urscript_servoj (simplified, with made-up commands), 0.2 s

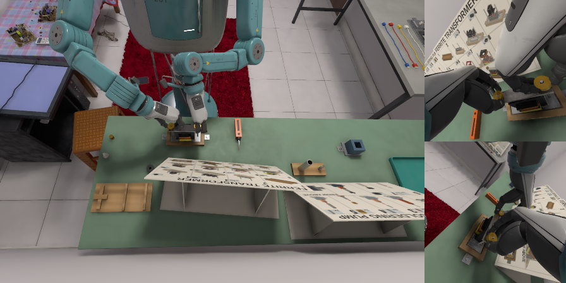R joints 59 18 -61 77 76 -67 -41, 497 -16 901, 0 0 -100, 8 100 0, 17, tips 15 30 124, 23 63 124, 6 63 125. L joints 41 10 -52 100 -2 -102 70, 496 80 901, 0 0 -100, -92 -38 0, 16, tips 15 -32 124, 23 -64 125, 6 -63 124. Torso joints 350. Base. Camera 868 86 1558, -42 6 -90, 3 100 6
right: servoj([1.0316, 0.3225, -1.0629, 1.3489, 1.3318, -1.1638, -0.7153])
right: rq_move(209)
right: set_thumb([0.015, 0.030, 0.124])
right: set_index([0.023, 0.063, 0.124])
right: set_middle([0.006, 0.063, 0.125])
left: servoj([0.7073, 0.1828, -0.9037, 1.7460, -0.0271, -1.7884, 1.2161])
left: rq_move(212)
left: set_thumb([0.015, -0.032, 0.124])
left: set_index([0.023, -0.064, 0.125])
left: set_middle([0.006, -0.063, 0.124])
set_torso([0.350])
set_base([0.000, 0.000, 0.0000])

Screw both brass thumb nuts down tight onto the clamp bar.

right: servoj([0.9203, 0.3636, -1.0170, 1.5786, 0.9343, -1.1184, -0.1027])
right: rq_move(250)
right: set_thumb([0.017, 0.049, 0.118])
right: set_index([0.022, 0.056, 0.123])
right: set_middle([0.006, 0.054, 0.121])
left: servoj([0.7214, 0.3484, -0.9099, 1.8389, 0.2188, -1.5210, 0.8868])
left: rq_move(252)
left: set_thumb([0.018, -0.054, 0.116])
left: set_index([0.022, -0.053, 0.122])
left: set_middle([0.006, -0.054, 0.120])
set_base([0.000, 0.000, 0.0001])
